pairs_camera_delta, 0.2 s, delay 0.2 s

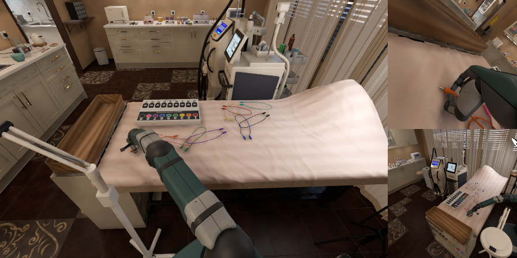R -380 137 1080, 0 76 65, -58 -53 62, 2, tips 17 34 107, 18 58 108, 6 45 63. Base. Head -31 41. Camera 809, 0 -76 -65

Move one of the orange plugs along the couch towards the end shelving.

position x=+0 y=+0 z=+0 rotation rx=+0.0 ry=+0.1 rz=+0.0 grip=+29 thumb thumb_x=-3 thumb_y=-20 thumb_z=+5 index index_x=-3 index_y=+24 index_z=+4 middle middle_x=+0 middle_y=+0 middle_z=+6 | base forward=+0 left=+0 turn_left=+0.0 | head pan=+0.1 tilt=+0.0
